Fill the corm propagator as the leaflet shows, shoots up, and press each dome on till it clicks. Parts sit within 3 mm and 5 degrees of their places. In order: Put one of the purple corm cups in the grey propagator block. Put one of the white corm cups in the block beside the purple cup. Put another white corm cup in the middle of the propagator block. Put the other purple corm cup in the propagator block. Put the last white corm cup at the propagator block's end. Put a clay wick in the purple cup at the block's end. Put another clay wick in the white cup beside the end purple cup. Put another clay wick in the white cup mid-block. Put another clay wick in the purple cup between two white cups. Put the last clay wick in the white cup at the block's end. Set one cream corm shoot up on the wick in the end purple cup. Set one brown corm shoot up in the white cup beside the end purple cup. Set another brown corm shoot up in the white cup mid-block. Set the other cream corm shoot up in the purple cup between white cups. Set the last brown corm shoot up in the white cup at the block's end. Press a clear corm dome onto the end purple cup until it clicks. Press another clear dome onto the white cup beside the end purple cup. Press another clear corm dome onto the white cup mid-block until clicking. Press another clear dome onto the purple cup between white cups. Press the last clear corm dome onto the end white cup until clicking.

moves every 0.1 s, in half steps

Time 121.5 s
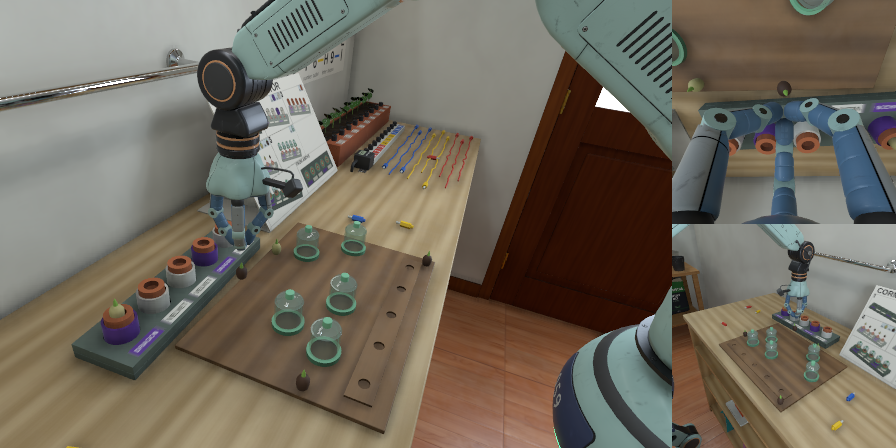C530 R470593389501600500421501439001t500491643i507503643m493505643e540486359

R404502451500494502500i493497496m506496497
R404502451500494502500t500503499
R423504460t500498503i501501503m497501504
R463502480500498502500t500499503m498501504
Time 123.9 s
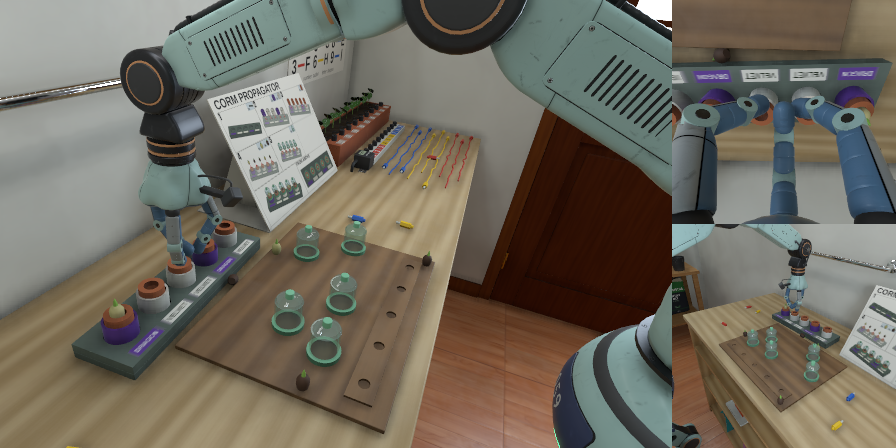C530 R453593380499600500423500436019t500476646i513508647m511494635e530499354

R509502509503494507500t500494501m502499498
R510502512503494507500t500494501m502499498
R512502516503494507500t500494501m501499498
R515504519505494509500t500494500
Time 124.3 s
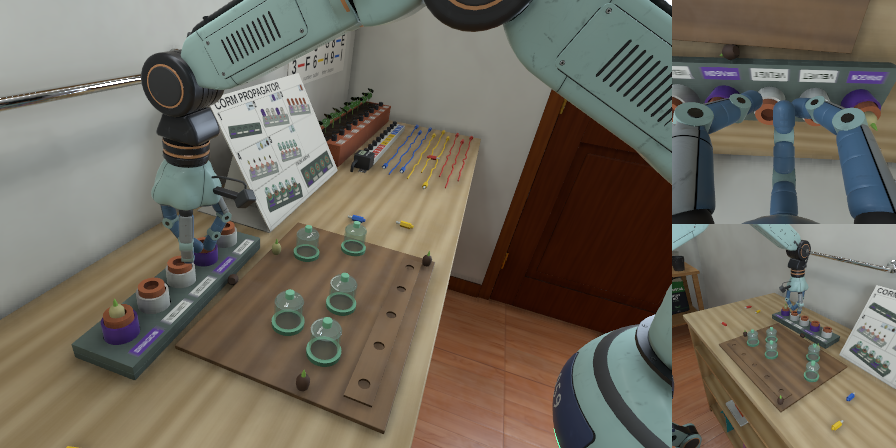C530 R455594383493600503427497432026t500468647i513508647m513492632e533495355

R519504521505496509500t500494500m501500498
R520504525503496507500t500494500m501500498
R520506527503494507500
R522510528503494507500m501499498
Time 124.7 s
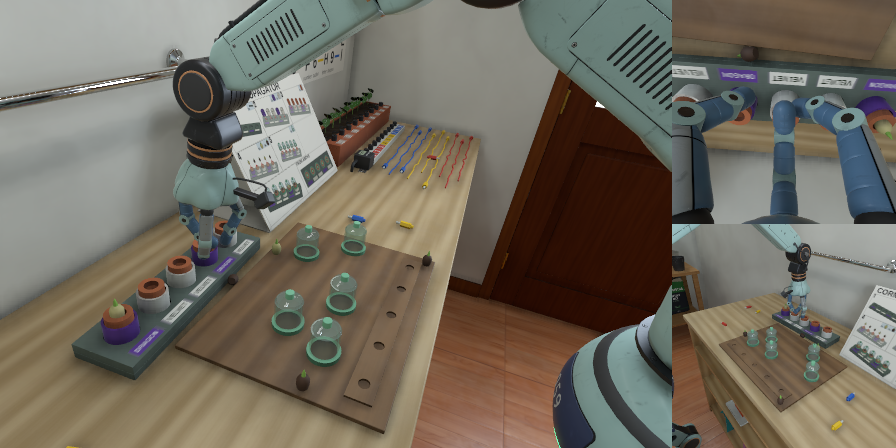C530 R459595389487599505430495429031t500462647i513508647m514492630e536490357

R522512526503494507500m501499498
R521514523503494507500t500499500
R517516521503496507500m501500498
R513518518503496507500m501500498
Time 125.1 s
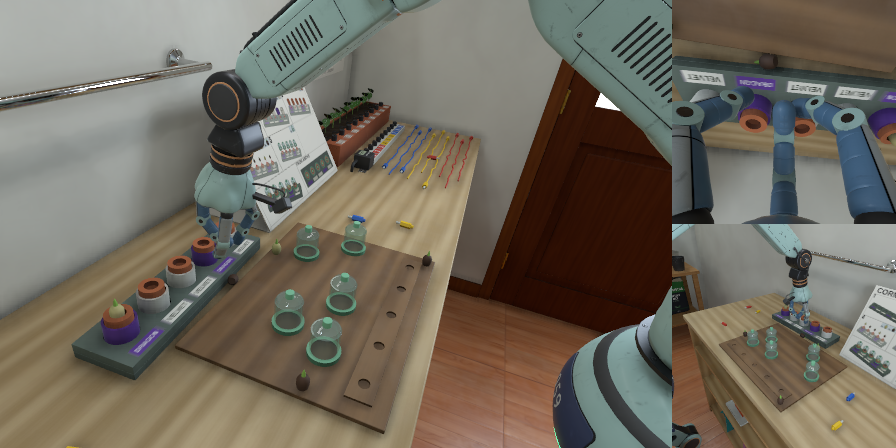C530 R463598394482598507433493426032t500461647i513508647m515492628e539487359

R512520514505494507500
R511522510505494507500m500499498
R507522507503494507500m500499498
R503520505503494507500
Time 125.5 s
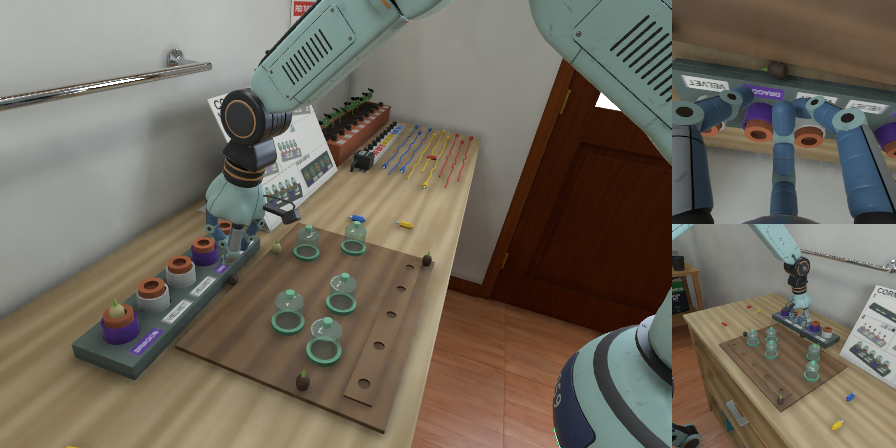C530 R465603396477597509437492423033t500461647i513508647m516491625e540487361

R502518502503494507500m501500498
R502518500503496507500m501500498
R500514498503496507500t500501500m501500498
R500512498503494509500t500502499m501500498
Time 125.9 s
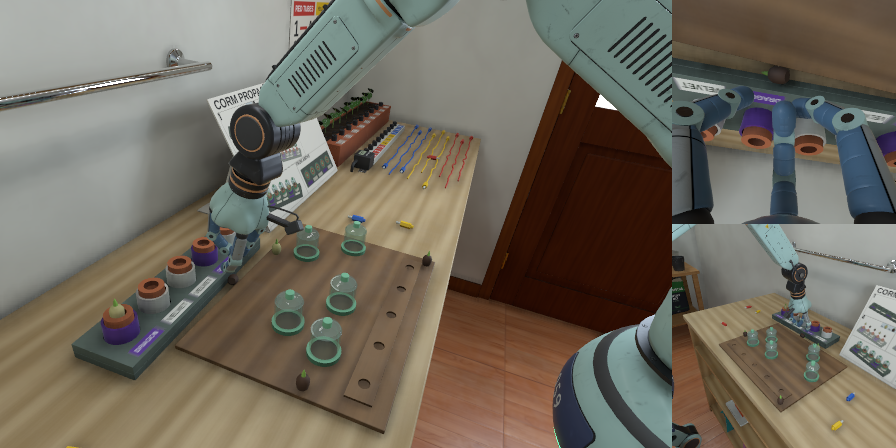C530 R465606396472595510440491420033t500461647i513508647m517491623e540488361

R500508498503494509500m501500498
R500506500503496507500m501499498
Rt500501499m500499498
Rm500499498
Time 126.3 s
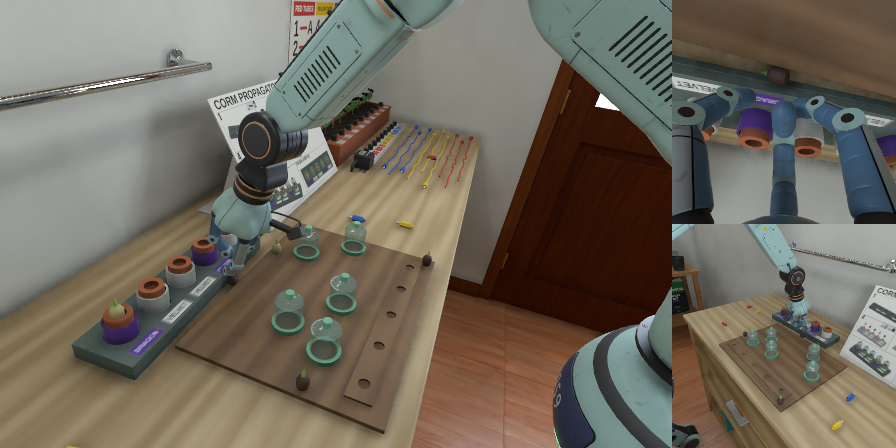C530 R465608396468594511443490419032t500463645i513508647m517490620e540487361

Rm500500498
Rt500500499m500500498
Rm501500498
Rm501500498
Rt500500499m501500498
Rm500500498
R500500498m500500498
Rt500501499m500500498
Rm500500498
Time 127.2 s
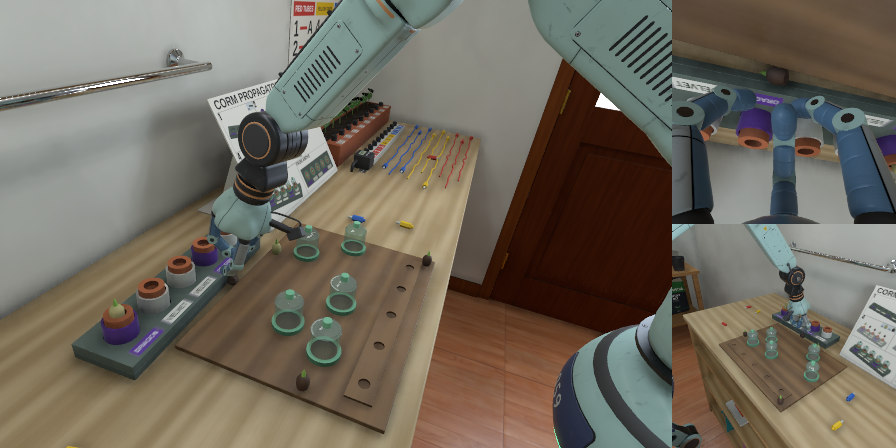C530 R465607396468594511443490419032t500464643i513508647m518490615e540487361

R500500500500498500500t500502499m500500498
R500504502m500500497
R500508502498500500500t500502499
R500510502m500500497
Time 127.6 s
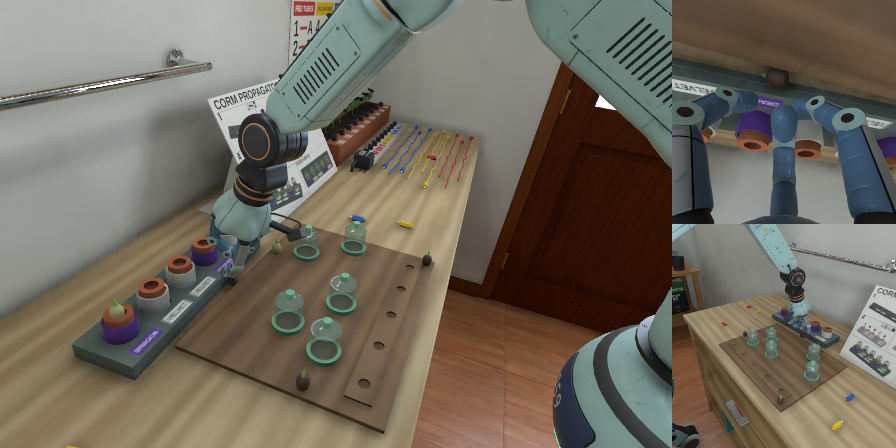C530 R465609396468594510443489418031t500466642i513508647m518490612e540488362

R498510502496500499500m500500497
R498512502t500501499
R500512502496500499500t500501499m500500497
R500510502t500501499m500500497
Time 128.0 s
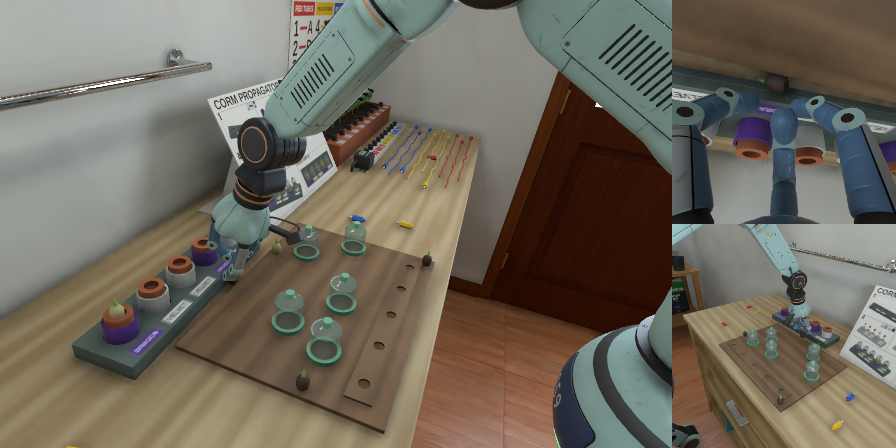C530 R465611396468595508443488419030t500467641i513508647m519489608e539490363

R500510502498500500500t500502499
R500512500498500500500m500500497
R500512500496500499500m500500497
R500512500t500501499
